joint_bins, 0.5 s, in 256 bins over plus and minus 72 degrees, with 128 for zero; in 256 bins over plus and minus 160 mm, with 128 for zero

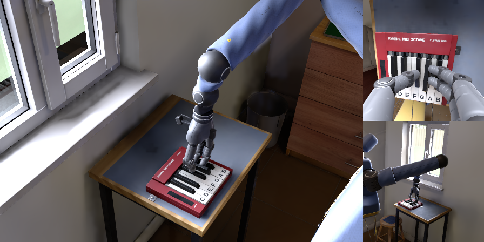R joints 111 24 -118 120 -56 8 -98, 623 -4 58, -2 13 -99, 20 -97 -13, 19, tips 0 -21 176, 15 21 178, -15 21 178. Torso joints 594. Base. Camera -26 773 1098, 52 -56 -65, -72 -69 2

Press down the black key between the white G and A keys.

128 129 128 128 128 128 127 29 128 128 128 128 127 128 128 127 128 128 128 128 128
